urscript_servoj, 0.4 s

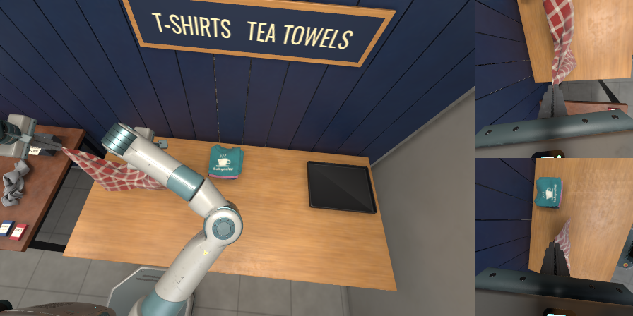R joints 116 36 -81 97 -82 102 -28, 630 -190 1248, 32 0 -95, -95 0 -32, 2. L joints 117 37 -82 97 -82 102 -27, 628 192 1249, 32 0 -95, -95 -1 -32, 2. Torso joints 682. Base. Camera 278 -496 1970, 47 2 -88, 10 -99 4
servoj([2.0279, 0.6292, -1.4100, 1.6933, -1.4327, 1.7882, -0.4823]) # right
rq_move(251) # right
servoj([2.0428, 0.6382, -1.4280, 1.6994, -1.4231, 1.7767, -0.4792]) # left
rq_move(250) # left
set_torso([0.682])
set_base([0.000, 0.000, 0.0000])

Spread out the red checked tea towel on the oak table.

servoj([2.0453, 0.6647, -1.3999, 1.6777, -1.4696, 1.7848, -0.5396]) # right
rq_move(255) # right
servoj([2.0614, 0.6598, -1.4198, 1.6908, -1.4649, 1.7701, -0.5169]) # left
rq_move(255) # left
set_base([0.000, 0.000, -0.0001])
